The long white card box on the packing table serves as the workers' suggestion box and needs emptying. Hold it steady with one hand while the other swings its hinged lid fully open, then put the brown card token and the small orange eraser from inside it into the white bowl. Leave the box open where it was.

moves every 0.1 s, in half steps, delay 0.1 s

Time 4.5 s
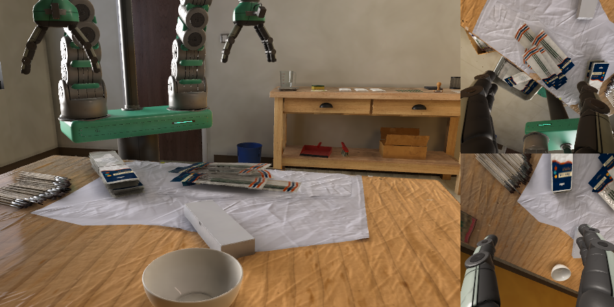C514 R403505477500600500593500538126t500425646i512574647m488574647e377418532 L512500537500600500407500462126t500575645i512426647m488426647e488414593

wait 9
R503502497500502500500 L499502497500502500500t500499500i500501500m500501500
R514510486496508499500t500506500i500494500m500494500 L494512487498518499500t500494500i500506500m500506500
R526520471493516495500t500512500i500489500m500489500 L486524475494536498500t500488500i500512500m500512500
R539530461490524494500i500489500m500489500 L480536464493550497500t500488500i500512500m500512500
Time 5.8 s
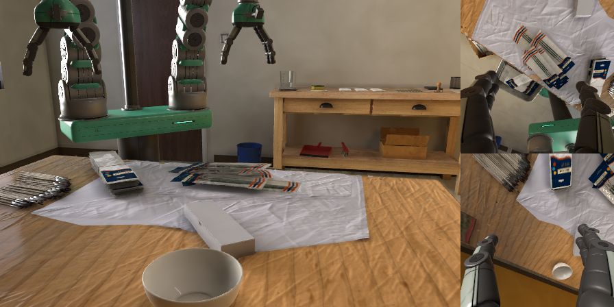C514 R405506475501600498594500534125t500428646i512570647m488570647e378418531 L511502535500600499404500471125t500572646i512430647m488430647e487415592

R546536453488530491500t500510499i500490499m500490499 L476544456493560497500t500490500i500511500m500511500
R551540445489532489500t500507500i500489500m500489500 L475548454491566495500t500493500i500511500m500511500
R557542443487534489500t500506500i500489500m500489500 L474548451490568494500t500495500i500504500m500504500
R559544441485536488500t500505500i500488500m500488500 L473550453490568492500t500495500i500504500m500504500
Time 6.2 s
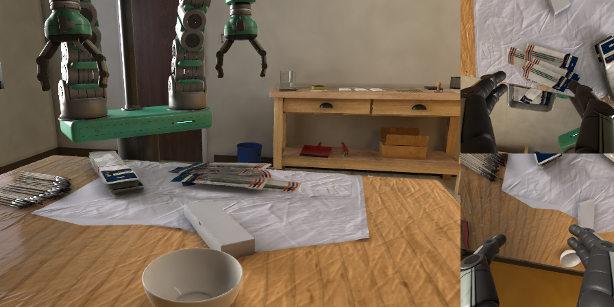C514 R415514464506599490599496512099t500441646i512556647m488556647e384424526 L506512525502600493401503517098t500559646i512444647m488444647e486420587

R557546441486536486500t500506500i500489499m500489499 L476550452491568490500t500499500i500501500m500501500
R558544439487536484500t500507500i500489495m500489495 L474548451491568490500t500495501i500509500m500509500
R558544439488536482500t500508500i500488489m500488489 L475548449490568487500t500502500i500501500m500501500
R558544439488536482500t500509499i500487485m500487485 L474548451491568486500t500497500
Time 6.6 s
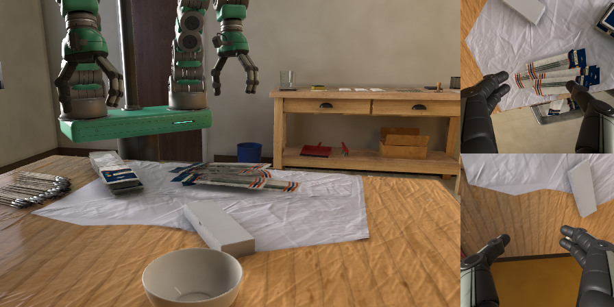C514 R428523450511597479598486486078t500448646i512542644m488542644e393432519 L501522514503599486423511563089t500555646i512449647m488449647e484426581

R558542439488536480500t500509496i500489488m500489488 L474548451492568486500t500485499i500510500m500510500
R558542439486534480500t500509492i500489493m500489493 L473548453492568486500t500499499i500500499m500500499
R557546441488534480500t500509489i500490498m500490498 L474550451491568484500t500496500i500504500m500504500
R560544440489534479500t500512487i500495500m500495500 L473552453492566482500t500506500i500495500m500495500
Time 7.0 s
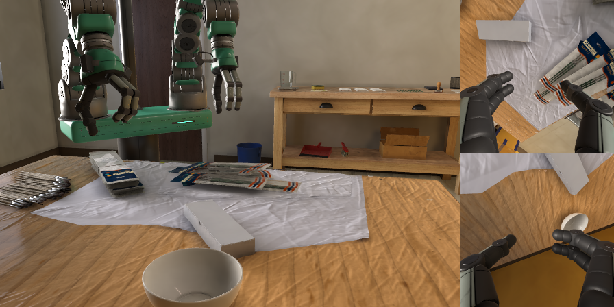C514 R442534435517593467586470460049t500461639i512526631m488526631e405445510 L494534502504597477473523593081t500550646i512452647m488452647e481435572

R559544441490534477500t500511491i500496500m500496500 L474550451493566480500
R558544439490534475500t500509495i500498500m500498500 L473550453493566478500
R558542439490532475500t500506499 L476548452492566477500
R558546439490532475500t500505500 L473550453493566478500
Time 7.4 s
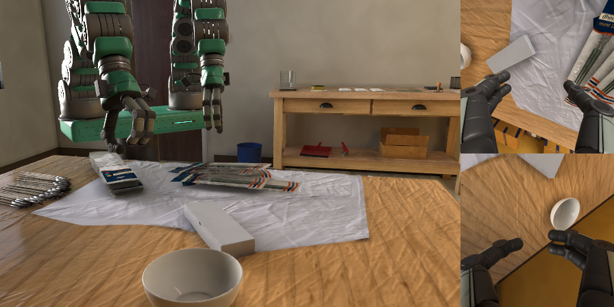C514 R455544421523587457568454443033t500472630i512523631m488523631e414458504 L488545491506595470525528593087t500553646i512449647m488449647e477444565

R558544439490530475500t500504500 L474550451494564476500
R555548440492528476500 L476550452493564474500
R554550444494526476500 L474550451493564474500
R543556450495520481500 L476558452496562473500
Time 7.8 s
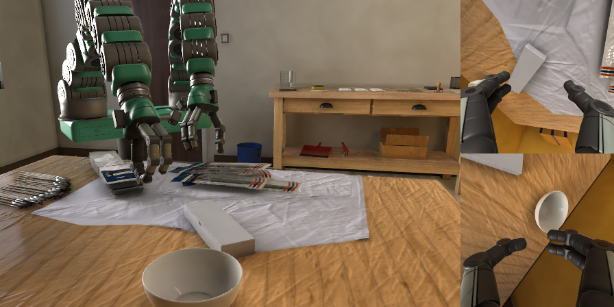C514 R466553410527582449548443433029t500476630i512522631m488522631e421470500 L483554481507593463566523572087t500553646i512449647m488449647e474452559

R532554461495514485500t500501500 L478566457496556473500
R520550469 L483570468495542481500
R512550481 L491572479496524488500
R506538485 L497562492498510495500
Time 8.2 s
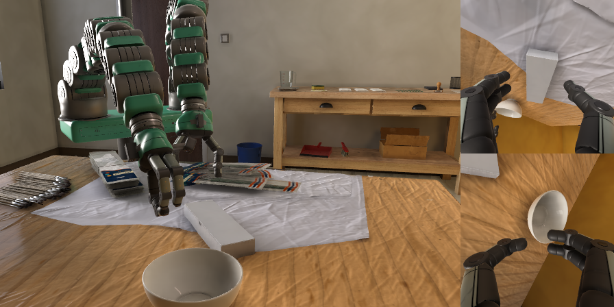C514 R473566402529578445537438431028t500477630i512522631m488522631e429490495 L479571473508591458591511541087t500553646i512449647m488449647e469467550

R504524489 L500542496
R504516495 L502522501
L501508503500500500500
hold
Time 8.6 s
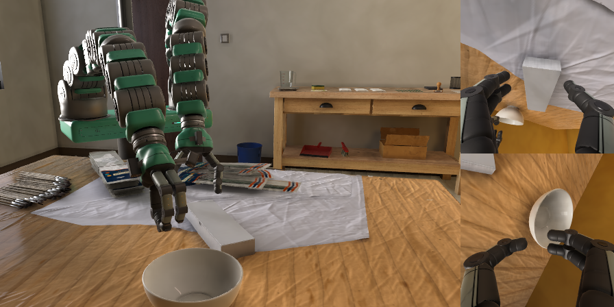C514 R473569400529578445537437431028t500477630i512522631m488522631e429494494 L478577472508590457591511540087t500553646i512449647m488449647e470471549

hold
R507522488498500499500t500501499i500499499m500499499 L504522495t500499500
R513542477496500499500t500504498i500497499m500497499 L505542491
R513546477t500501499i500499499m500499499 L503544493
R510538480t500503499i500497499m500497499 L500532494t500497500i500502500m500502500
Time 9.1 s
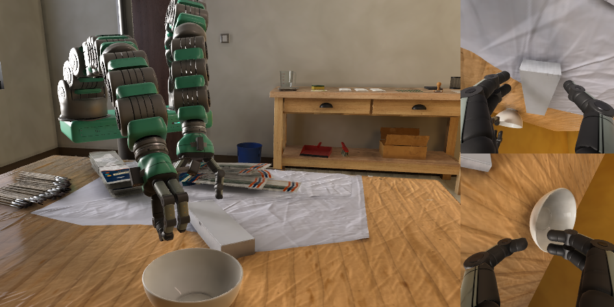C514 R475573398530577444536437432026t500478629i512521630m488521630e430501492 L479582471508590458591511540086t500552646i512449647m488449647e470475547

R506534485t500499501i500500501m500500501 L501526498498502499500t500492500i500508500m500508500
R504532489t500501501i500498501m500498501 L500524500t500489500i500511500m500511500
R504522495t500503501i500496501m500496501 L500514500i500511500m500511500
R503504497499500497500t500504500 L500504500t500494500i500504500m500504500
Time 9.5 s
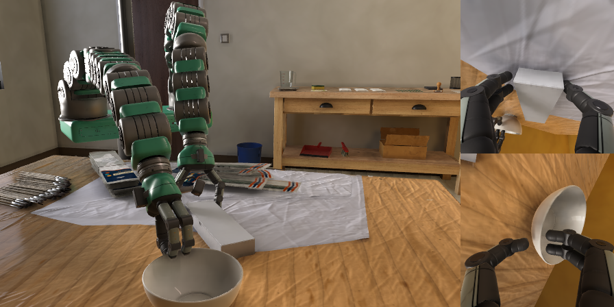C514 R477582394529577444536436432023t500479629i512520630m488520630e432514490 L479588471508590457591511539071t500544646i512456647m488456647e470481545

Rt500504500i500495500m500495500 Lt500506500i500500499m500500499
Rt500503500i500495500m500495500 Lt500501500i500503500m500504500
Rt500503500i500495500m500495500 Lt500495499i500508499m500508499
Rt500503500i500495500m500495500 L499500504t500487498i500512499m500513499
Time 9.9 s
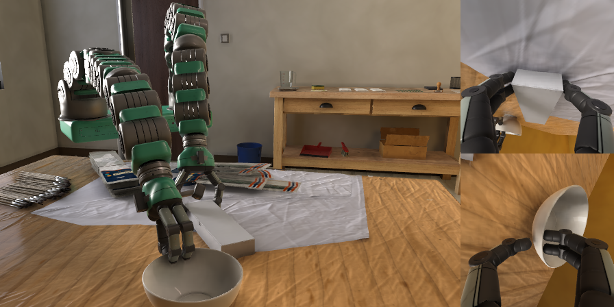C514 R477582394530577443536436432014t500483629i512515631m488515631e431514490 L479589471508590457591510539072t500546646i512458646m488457646e470481545

Rt500498500i500495500m500495500 L489500522m500511499
R497500503t500500499i500499499m500499499e504502506 L482500540t500486499i500512499m500513499
R486500518t500504497i500498498m500498498e505476519 L480500546t500486499i500512499
R473500537t500507496i500496497m500496497e500450532 L480498546
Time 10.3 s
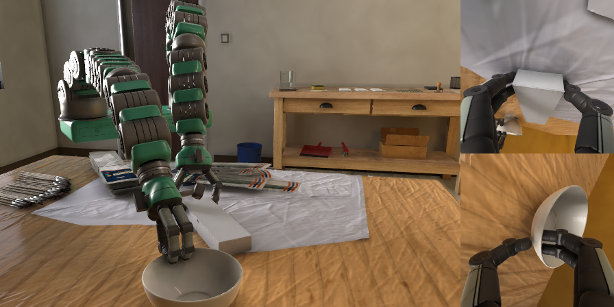C514 R477582395530577443536436432011t500483630i512511631m488511631e432512492 L477589477508590457591510539066t500544645i512461646m488461646e468477548

R464500548t500508496i500495497m500495497e491436535 L480500546
R463500552t500508496i500494498m500493497 L481502544
R462498554 L482500542
R458498559 L485500539
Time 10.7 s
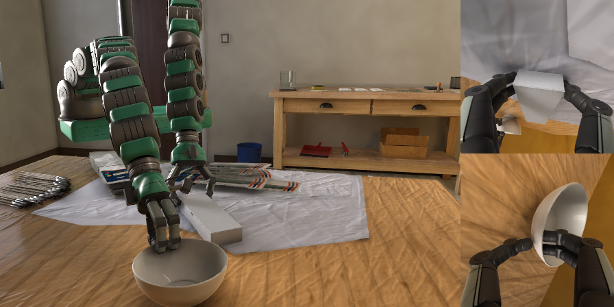C514 R470582404531576443536435432009t500485629i512510630m488511630e429502497 L473589485508590457592510539066t500545645i512462646m488461647e465474551

R456500564 L487500527
R454498564i500495497 L494502515
R455496560 L498502506
R462500554e457492544
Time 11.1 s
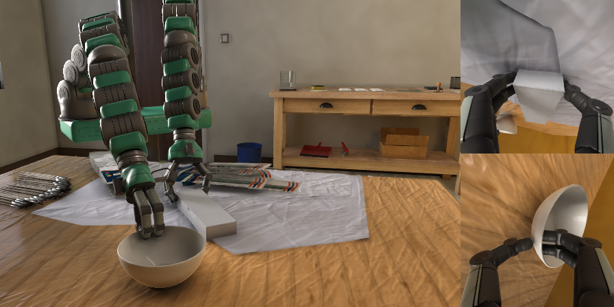C514 R460582417531576443536435433008t500485630i512510631m488510631e418490503 L471589491508590457591511539066t500545645i512462646m488461647e462472554

R466498543e463498541
R468502537e461498530
R473500530499502502500e460492515
R479502526e463488503 L500500500
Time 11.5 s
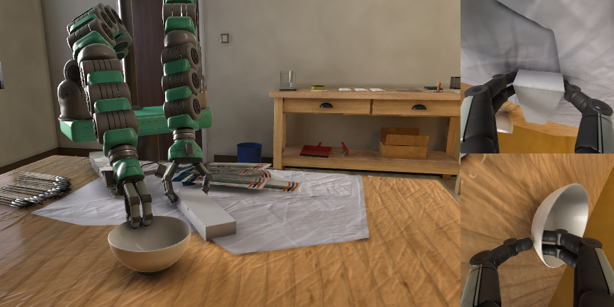C514 R452582429530576443535436432008t500485630i512510630m488510631e406489512 L470589491508590457591511539066t500545645i512462647m488461647e462471553

R482500523e463486496
R481498521e461486496
R480500524e461488496
R480498524e460490497 L500500500
